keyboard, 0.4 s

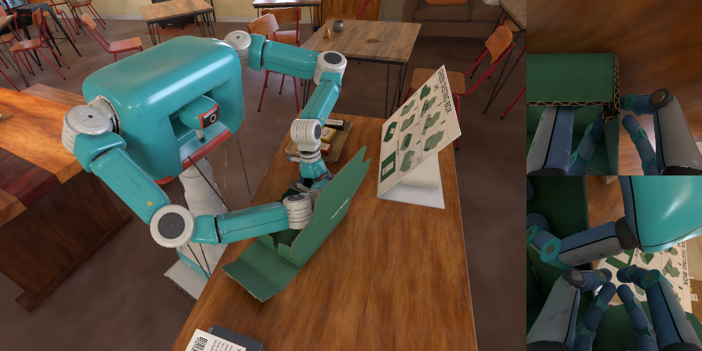R 172 624 626, 62 33 71, 68 -68 -28, 13, tips 0 -13 123, 13 0 123, 0 13 123, -6 0 120. L 114 684 666, 16 98 -14, -5 15 99, 14, tips 0 13 118, 17 0 118, 0 -14 119, -21 0 119. Base. Camera 719, -6 67 74, 100 8 0

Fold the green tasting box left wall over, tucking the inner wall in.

R> a4 f4 s5 z4 thumb 0 -1 0 ring -5 0 2 L> f1 w1 x14 thumb 0 -3 1 index -2 0 0 middle 0 2 1 ring 2 0 0
